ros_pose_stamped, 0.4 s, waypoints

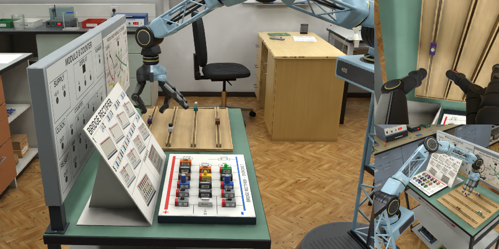R 857 -250 102, -1 -1 -100, -99 15 1, 45, tips 0 -36 176, 30 125 157, 0 33 178, -30 125 157. Camera 1096 1321 630, -22 -91 -35, -97 23 -1
pose: {position: {x: 0.8566, y: -0.2498, z: 0.1024}, orientation: {x: 0.651, y: -0.759, z: -0.001, w: 0.005}}
gripper: {position: 0.0452}
thumb: {thumb_x: 0.0000, thumb_y: -0.0356, thumb_z: 0.1759}
index: {index_x: 0.0303, index_y: 0.1248, index_z: 0.1567}
middle: {middle_x: 0.0000, middle_y: 0.0329, middle_z: 0.1780}
ring: {ring_x: -0.0303, ring_y: 0.1246, ring_z: 0.1571}

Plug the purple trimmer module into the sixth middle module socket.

pose: {position: {x: 0.8636, y: -0.3055, z: 0.0799}, orientation: {x: 0.600, y: -0.800, z: 0.003, w: 0.002}}
thumb: {thumb_x: 0.0000, thumb_y: -0.0357, thumb_z: 0.1760}
index: {index_x: 0.0303, index_y: 0.1247, index_z: 0.1568}
middle: {middle_x: 0.0000, middle_y: 0.0333, middle_z: 0.1780}
ring: {ring_x: -0.0303, ring_y: 0.1240, ring_z: 0.1571}
